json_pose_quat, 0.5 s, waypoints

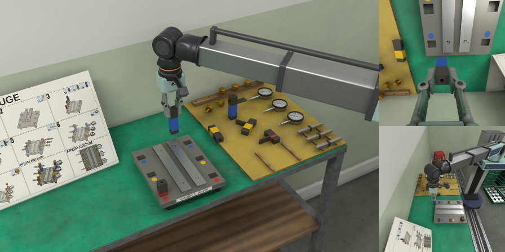R 573 -680 153, 0 0 -100, 100 -1 0, 24. Base. Camera 1013 339 926, -35 -72 -60, -89 45 -3
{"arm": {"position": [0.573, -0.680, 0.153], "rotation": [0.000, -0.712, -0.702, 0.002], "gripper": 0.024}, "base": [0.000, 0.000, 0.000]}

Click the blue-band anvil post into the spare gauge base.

{"arm": {"position": [0.698, -0.647, 0.147], "rotation": [0.000, -0.715, -0.699, 0.002], "gripper": 0.000}}
